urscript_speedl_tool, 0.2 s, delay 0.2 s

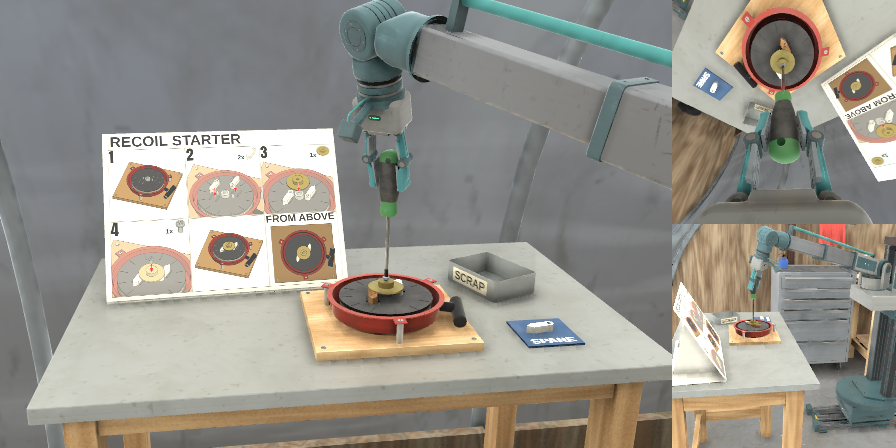R 83 240 1028, 14 95 27, -87 -1 49, 32. Camera 1341, 0 29 96, 100 -1 0

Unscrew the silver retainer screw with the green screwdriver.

speedl(in_tool([-0.002, -0.005, 0.000, -0.66, 0.01, -2.07]), a=5)
rq_move(194)
